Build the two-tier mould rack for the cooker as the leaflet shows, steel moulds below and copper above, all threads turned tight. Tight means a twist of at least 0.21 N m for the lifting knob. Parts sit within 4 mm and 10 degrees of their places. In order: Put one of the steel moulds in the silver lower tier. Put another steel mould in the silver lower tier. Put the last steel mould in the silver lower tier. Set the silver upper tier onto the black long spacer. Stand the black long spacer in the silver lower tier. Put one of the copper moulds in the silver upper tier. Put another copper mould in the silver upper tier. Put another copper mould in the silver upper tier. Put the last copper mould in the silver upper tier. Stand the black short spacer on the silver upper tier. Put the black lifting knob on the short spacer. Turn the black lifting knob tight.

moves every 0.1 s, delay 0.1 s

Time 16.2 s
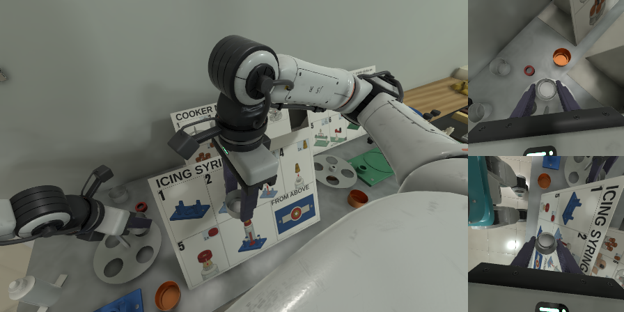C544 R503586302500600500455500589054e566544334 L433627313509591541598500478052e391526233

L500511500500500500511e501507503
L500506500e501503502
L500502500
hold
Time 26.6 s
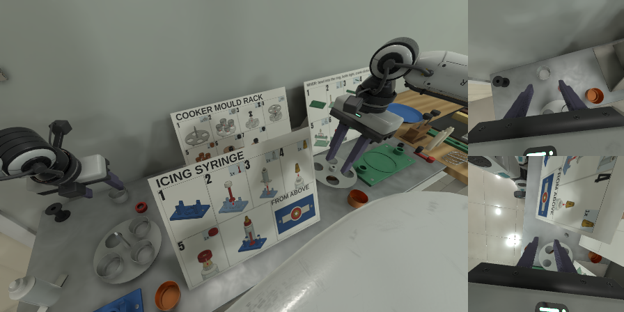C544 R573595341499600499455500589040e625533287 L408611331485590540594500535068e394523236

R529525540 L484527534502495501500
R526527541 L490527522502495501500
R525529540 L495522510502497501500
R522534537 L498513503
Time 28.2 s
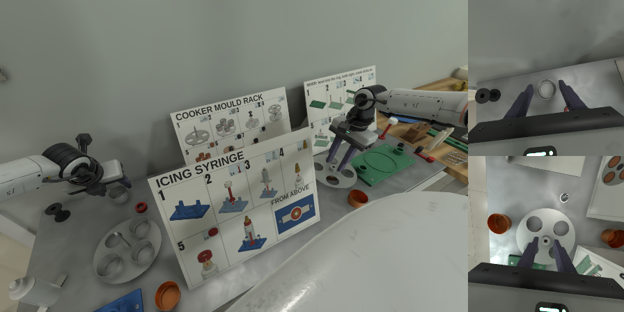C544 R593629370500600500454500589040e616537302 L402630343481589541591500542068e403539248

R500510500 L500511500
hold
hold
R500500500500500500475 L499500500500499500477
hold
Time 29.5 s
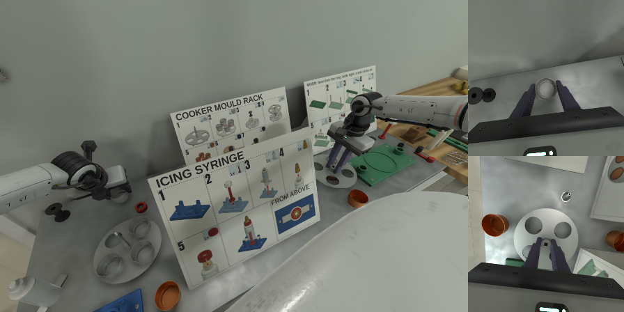C544 R593632370500600500454500589024e615537304 L402634343481589541590500543053e404542248

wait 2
R500486499 L501488498
R500472497 L502475495500498500500
R498461489 L504466484500493500500
R495456480 L508465472500487500500
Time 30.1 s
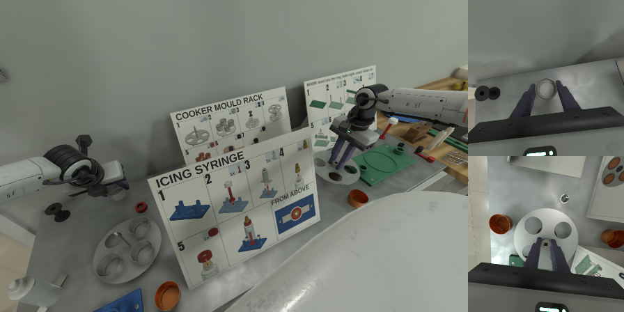C544 R593625369500600500454500589024e617536301 L403627342480589541589500545053e402538247

R494456473e515495474 L511469463500484500500e491465488
R493459468 L512475458499483500500e493468487
R491462464 L514483454499483500500e494474487
R490464463499501500500 L514490452499483500500e495481489
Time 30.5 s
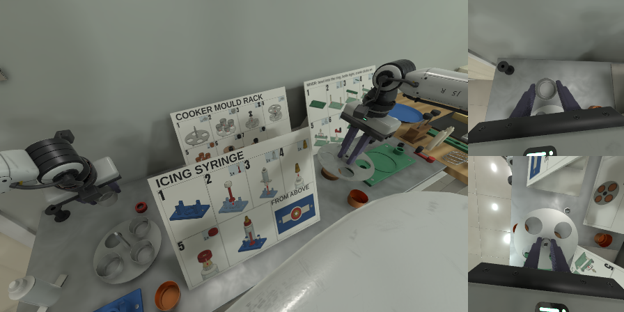C544 R590606356500600501454499589024e623534290 L408614326471589536577500564053e398524241

R488465462 L514502452499483500500e497490493
R485466462 L513512457499484499500e499498498
R481468462 L508519471499487500500
R475470464 L504520486499491500500
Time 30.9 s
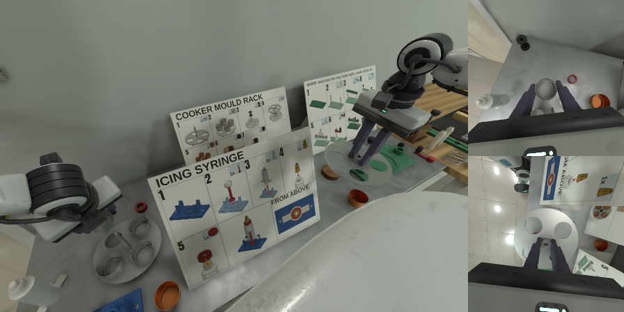C544 R585591340501600501455499589024e627532279 L413615307463589528559499580053e396519238

R468475468 L502514496
R462478471 L501505499
R457481475
R453484478499500501500
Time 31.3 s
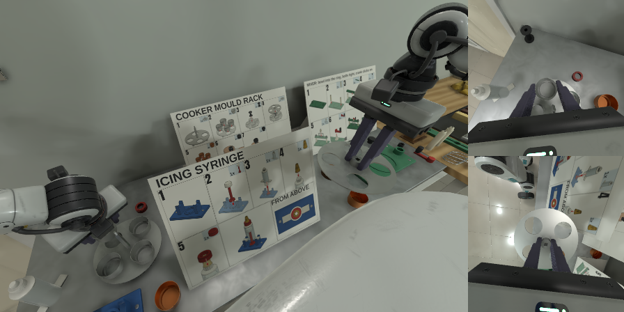C544 R571580327501600501455499590024e627532279 L414620305462589525555500584053e397522240

R451486480
R450487482
R450490482499500501500
R450493482
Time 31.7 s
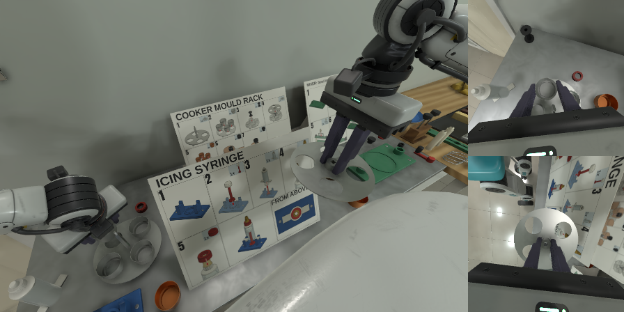C544 R550574318501600501456499590024e620533297 L414620305462589525555500584053e397522240

R450495482e455504550
R453497482e452501545
R462499484e460498532
R473500488e471497520
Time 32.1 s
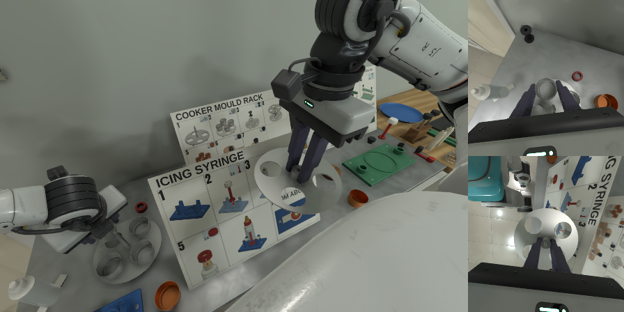C544 R530572310501600500456500590024e600535319 L414620305462589525555500584053e397522240

R486500494e486501510 L500499500500499500500
Re495502503
hold
R500499500500501500500
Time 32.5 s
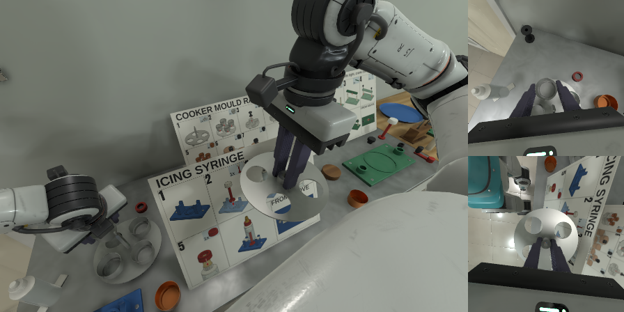C544 R525573308500600500456500590024e592535325 L414620305462589525554500584053e397522240

hold
R500499500500500500500
L500502500
L500510499
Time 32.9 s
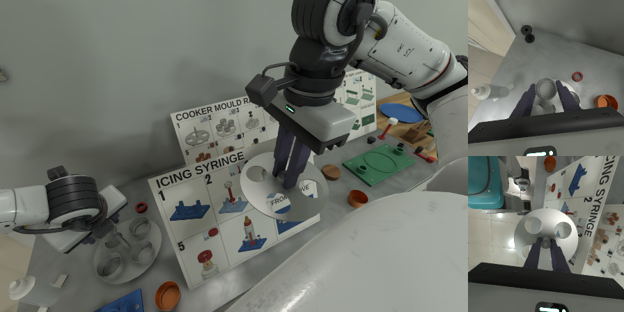C544 R525573308500600500456500590024e592535325 L414620305462589525554500584053e397522240

R500500500 L500518499
L499521500
L499519500
L500515500
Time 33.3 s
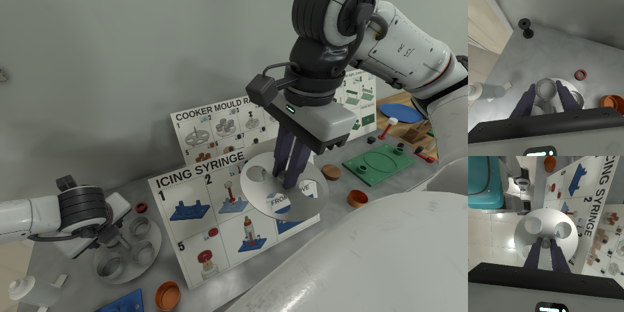C544 R525573308500600500456500590024e592535325 L414628305461589525554500584053e397526241

L501512500500500500510
L500506500
L500502500
hold
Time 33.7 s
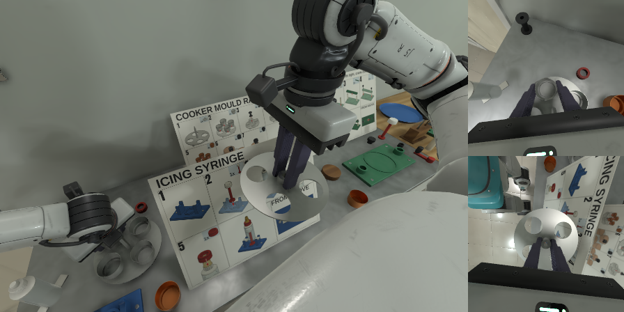C544 R525573308500600500456500590024e592535325 L414632305461589525554500584053e398530242

hold
hold
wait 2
L499486500
L496471501500501500500e496480492
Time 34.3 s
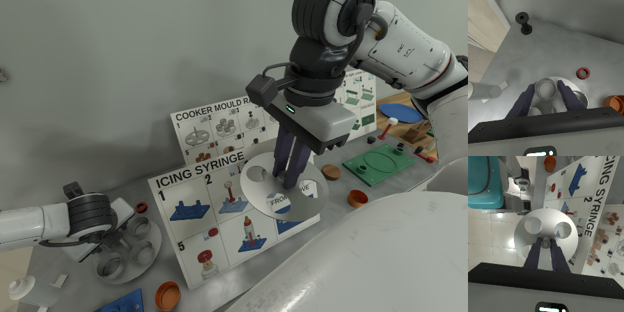C544 R525573308500600500456500590024e592535325 L414632304462589524554500584063e398530242

L484463507500504500500e492475485
L471464512500507500500e488478479
L460471516501509500500e486485477
L454479518501510501492
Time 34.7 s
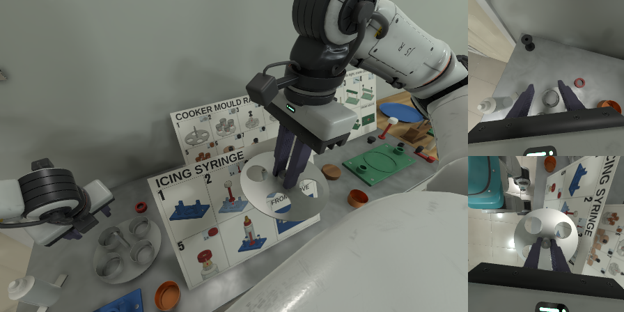C544 R525573308500600500456500590024e592535325 L405616308463589528560500580063e394520236

L451485520500509501500
L450489520500509501500
L450495520501509501500
L450501520501509501500
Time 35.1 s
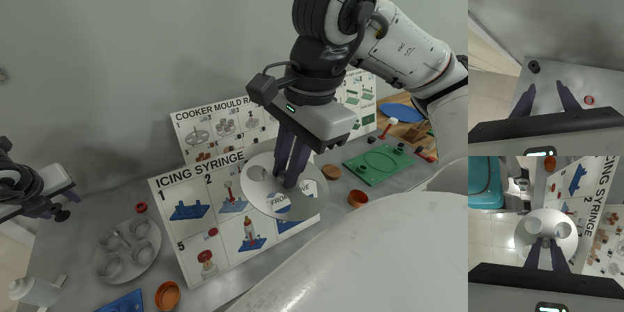C544 R525573308500600500456500590024e592535325 L384610317467588533571500570055e389520228

L451510520501510501500
L456518518501510501500
L472523512501507501500
L488522506501505501500
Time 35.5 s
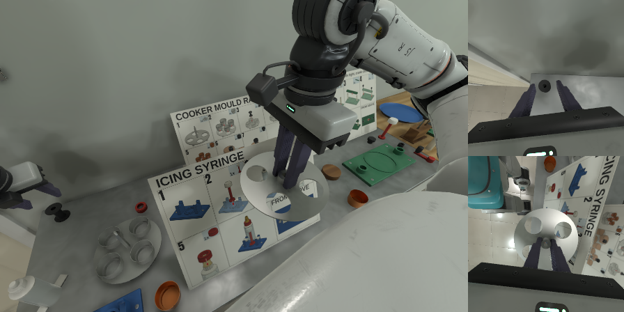C544 R525573308500600500456500590024e592535325 L364615324471588538580500560055e387528228

L497514503
L500505501
hold
hold
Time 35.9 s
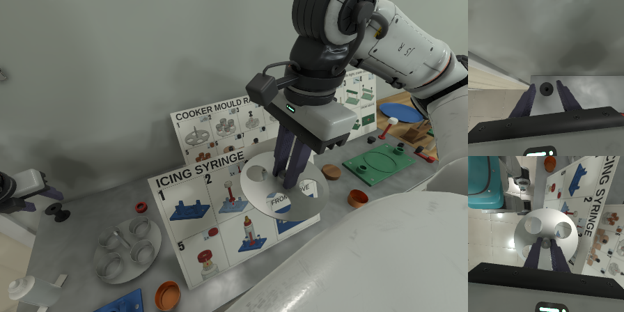C544 R525573308500600500456500590024e592535325 L362621326472588539582500558055e388533230

L499511500
L498521500e503509503
L499524500e503510505
L500519500
